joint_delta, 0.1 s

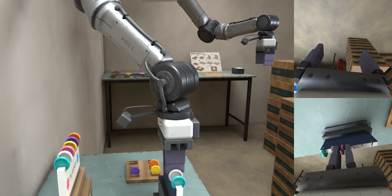R joints -45 40 23 77 59 -53 -43, 62 -645 145, 1 0 -100, -18 98 0, 14. L joints 36 18 -55 90 39 -98 52, 485 84 302, 0 0 -100, 0 100 0, 94. Torso joints 731. Base. Camera 50 -1130 387, -8 97 -21, 100 9 -1

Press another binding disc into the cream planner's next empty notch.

R467505521543501486522500 B500500500
